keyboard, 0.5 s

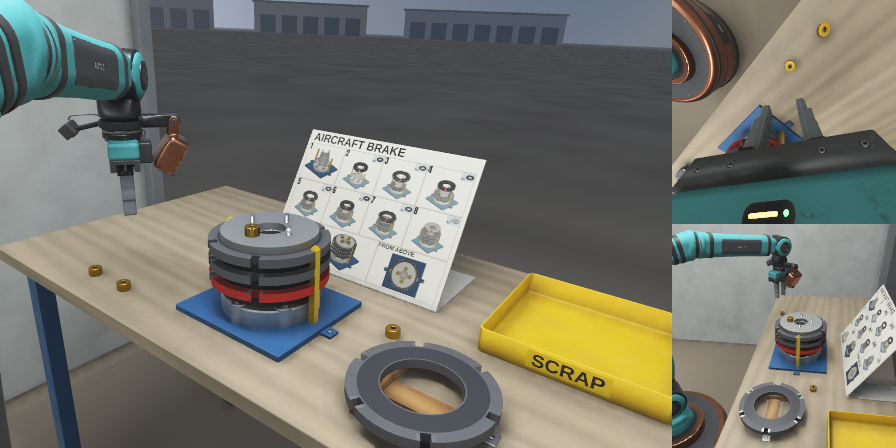R -356 305 875, 0 100 0, -36 0 93, 34. Camera 482, 1 35 94, 100 -4 0

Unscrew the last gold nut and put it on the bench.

> d107 r18 s36 e37
